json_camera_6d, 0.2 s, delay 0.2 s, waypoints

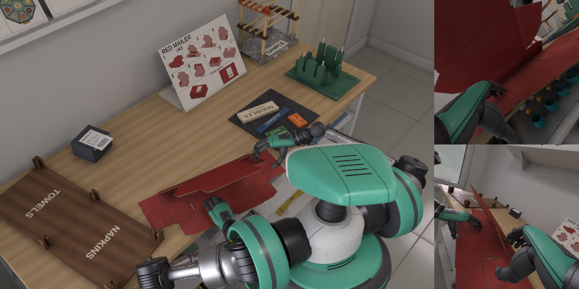R 180 63 1634, -39 75 53, -92 -37 -15, 59, tips 15 11 124, 21 84 125, 4 86 125, -12 84 121, -27 86 109. L 10 256 1635, -22 24 95, 35 93 -15, 96, tips 15 11 123, 21 -103 125, 4 -106 125, -12 -105 121, -28 -103 103. Base. Camera 1330, 0 -70 -71
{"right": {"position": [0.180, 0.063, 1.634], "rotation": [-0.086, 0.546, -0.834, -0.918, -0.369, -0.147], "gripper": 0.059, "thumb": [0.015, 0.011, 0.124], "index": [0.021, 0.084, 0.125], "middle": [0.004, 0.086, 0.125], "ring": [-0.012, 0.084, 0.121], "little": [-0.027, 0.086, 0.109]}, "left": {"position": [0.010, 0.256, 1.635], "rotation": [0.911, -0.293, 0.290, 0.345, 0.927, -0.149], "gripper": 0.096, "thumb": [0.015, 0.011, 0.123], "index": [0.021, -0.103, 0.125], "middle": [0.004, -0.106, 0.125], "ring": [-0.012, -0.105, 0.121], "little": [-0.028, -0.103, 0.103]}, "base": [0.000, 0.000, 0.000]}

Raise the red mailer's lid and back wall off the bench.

{"right": {"position": [0.145, -0.025, 1.657], "rotation": [-0.312, 0.400, -0.862, -0.849, -0.525, 0.064], "gripper": 0.047, "thumb": [0.015, 0.016, 0.125], "index": [0.021, 0.078, 0.125], "middle": [0.004, 0.080, 0.125], "ring": [-0.012, 0.080, 0.121], "little": [-0.027, 0.081, 0.109]}, "left": {"position": [0.007, 0.249, 1.630], "rotation": [0.910, -0.292, 0.296, 0.398, 0.819, -0.414], "gripper": 0.079, "thumb": [0.015, -0.002, 0.126], "index": [0.021, -0.095, 0.127], "middle": [0.004, -0.104, 0.125], "ring": [-0.012, -0.098, 0.121], "little": [-0.028, -0.098, 0.106]}, "base": [0.000, 0.000, 0.000]}
